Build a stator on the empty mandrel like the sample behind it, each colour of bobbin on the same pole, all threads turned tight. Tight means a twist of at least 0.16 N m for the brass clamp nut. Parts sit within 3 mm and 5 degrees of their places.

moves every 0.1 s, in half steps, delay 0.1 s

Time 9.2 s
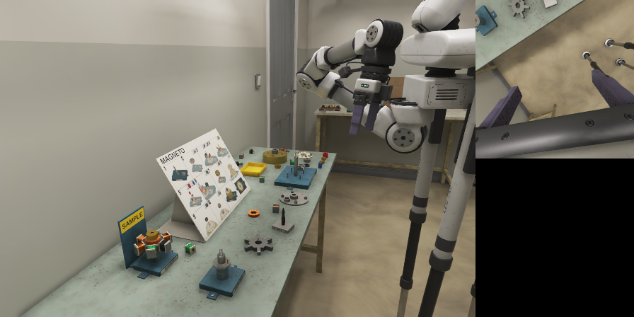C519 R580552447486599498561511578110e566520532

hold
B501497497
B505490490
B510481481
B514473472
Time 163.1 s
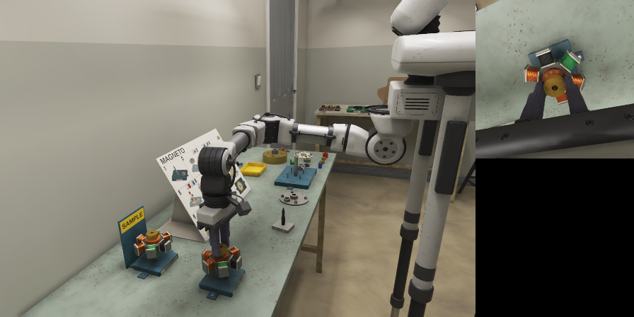C519 R487617416500600500442500419030e523559501

R501502502502620499500
R501500502502618499500e500494500
R501500502502618499500
R501502502502618499500
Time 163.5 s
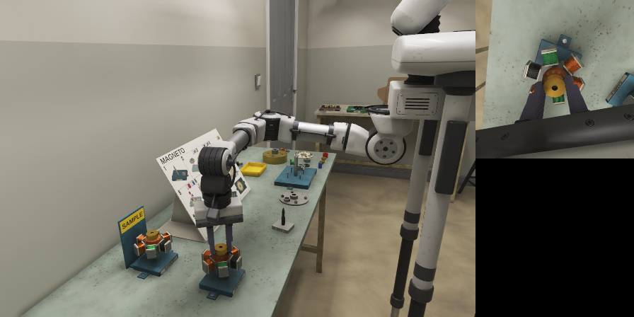C519 R487617416500600499400500491030e523558501

R501502502502618499500
R501502502502618499500
R501502502501618497500
R501502502501618497500
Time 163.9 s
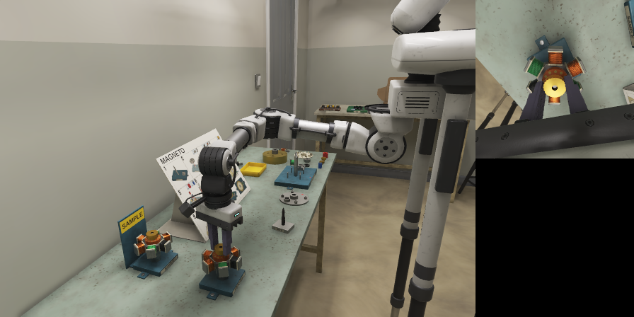C519 R487617416500600499428500569030e523555501

R501502502503618497500
R501502502501620497500
R501502502502620499500e501490497
R501502502502618499500
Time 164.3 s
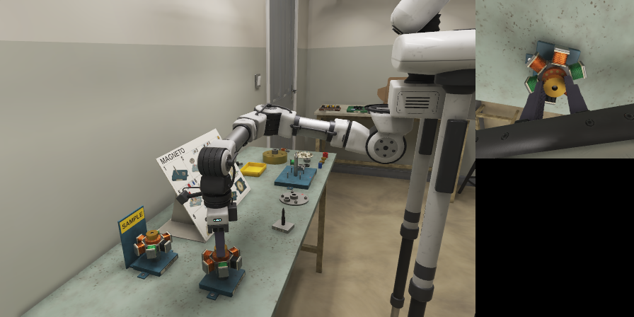C519 R487617416500600499506501600030e523552500

R501502502502618499500
R501502502502618499500
R501502502502618499500
R501502502504618498500
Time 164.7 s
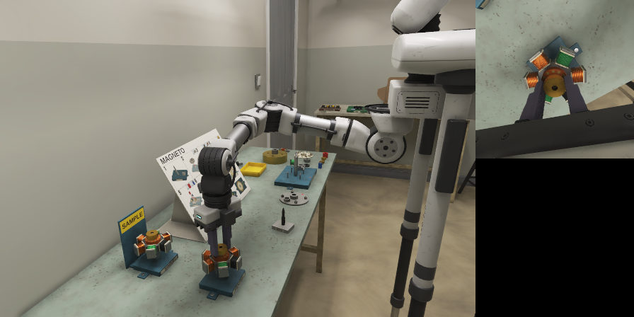C519 R487617416500600499579501561030e524549500

R501502502504610498510
R501502502501570497500
R501502502501528497500
hold
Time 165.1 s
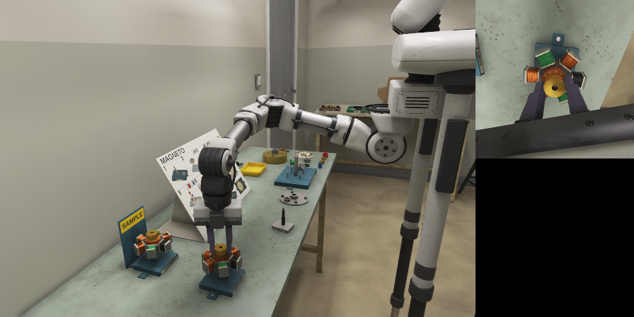C519 R487617416500600499600500494030e525545499

R500498500502492499500
R500498500500452500500
R500500500498408501500
R500502500500386500500
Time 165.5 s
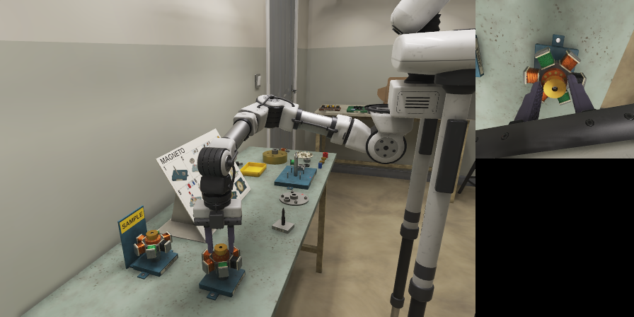C519 R487617416501600500600499505040e524546499

R499500498500382500500
R499500498499382498500
R500500500499382498500
R500500500498382501500
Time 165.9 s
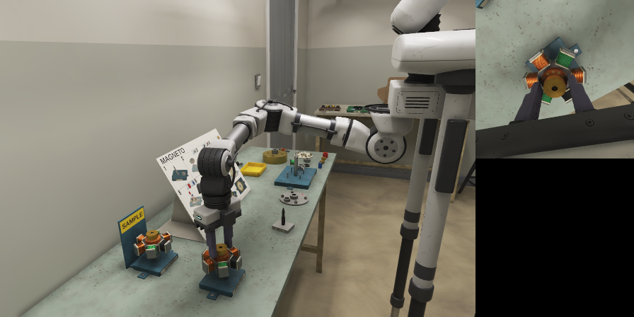C519 R487617416501600500563499577040e524549499

R500500500498382501500e497520503
R500500500498382501500
R500500500499382498500
R501500502500382500500
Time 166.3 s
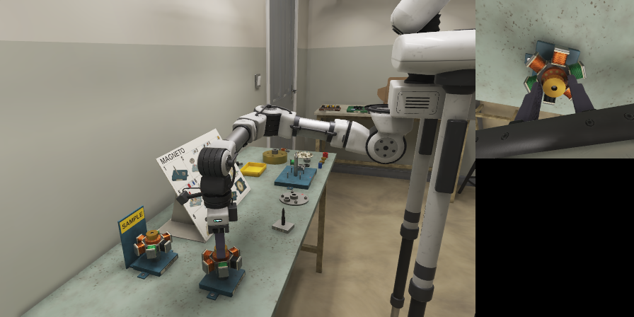C519 R487617416500600500483500599040e523553500

R500500500498382501500
R500500500497382499500
R500500500499382498500
R500500500500382500500
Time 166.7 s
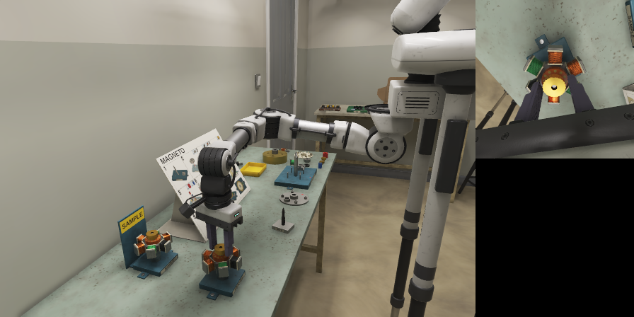C519 R487617416501600500414501552040e523556501

R500500500498382501500
R500500500498382501500
R500500500500382500500
R499500498500382500500
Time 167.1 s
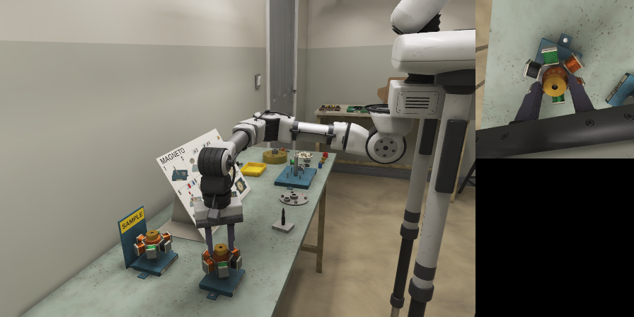C519 R487617416500600500405500469040e523558501

R499500498499382498500
R500500500499382498500
R500500500498390501500
R500500500498430501500
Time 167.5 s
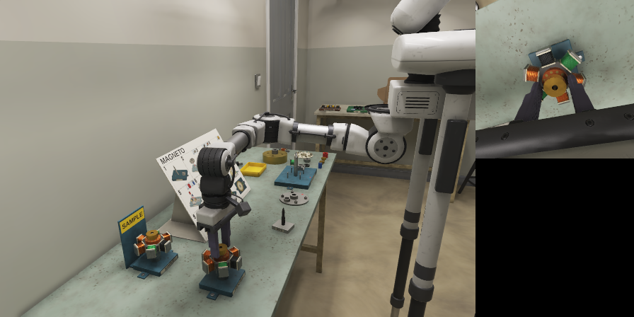C519 R487617416501600500461500408040e522560500

R500500500500472500500
hold
hold
R500500500500502500460
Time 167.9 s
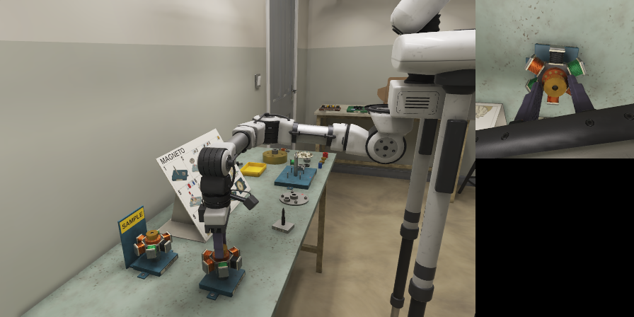C519 R487617416500600500492500400040e522560501

hold
hold
hold
hold
